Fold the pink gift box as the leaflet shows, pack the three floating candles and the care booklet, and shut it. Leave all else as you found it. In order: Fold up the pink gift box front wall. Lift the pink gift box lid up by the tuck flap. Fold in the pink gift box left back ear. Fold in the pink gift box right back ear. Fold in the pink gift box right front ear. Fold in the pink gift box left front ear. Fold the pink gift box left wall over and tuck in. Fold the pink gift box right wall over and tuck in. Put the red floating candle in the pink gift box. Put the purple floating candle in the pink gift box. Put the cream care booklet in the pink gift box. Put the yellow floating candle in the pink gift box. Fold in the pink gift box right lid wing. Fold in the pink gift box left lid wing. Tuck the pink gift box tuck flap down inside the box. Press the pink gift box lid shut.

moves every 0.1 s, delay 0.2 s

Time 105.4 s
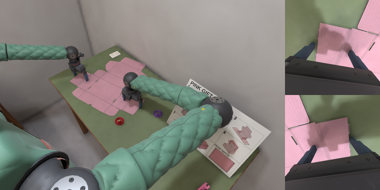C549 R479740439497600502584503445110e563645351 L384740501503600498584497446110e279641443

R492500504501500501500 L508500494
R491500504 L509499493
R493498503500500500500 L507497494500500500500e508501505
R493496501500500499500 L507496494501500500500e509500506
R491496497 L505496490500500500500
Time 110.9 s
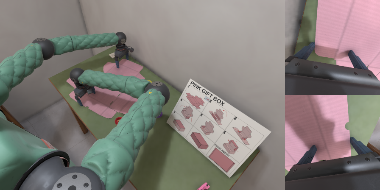C549 R405740451501600502446502416110e511660387 L457740539499600498445498416110e360650464

R507494507499501501500 L496495492502500499500
R507492507498501502500 L495495491503501499500
R507491508496501503500 L496494490504501498500
R508490509495501503500 L495494490504500497500
R509490510494501504500 L494494489505500496500
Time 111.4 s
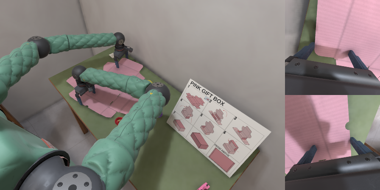C549 R405738451496600494445492417110e512661387 L457737539504600507445508417110e353647465

R509490511494500504500 L493495489506500496500
R509492511495501504500 L493497489506500497500
R508495510498501502500 L494500490502500499500
R506503505506501497500 L497507495494500504500
R503510500513501491500 L500513499486500509500
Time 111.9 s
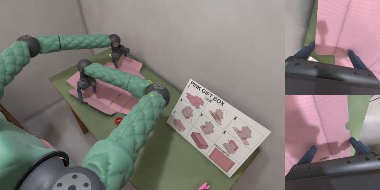C549 R406733453486597480447476419110e512663386 L456733537513597521447525419110e342646465

R501513497516501489500 L503516502484500511500
R501511497515500491500 L503514502485501510500e555509498
R499508495512500493500 L503509503488500508500
R498504494509500494500 L503503502492500506500
R499500497 L500499497496500503500
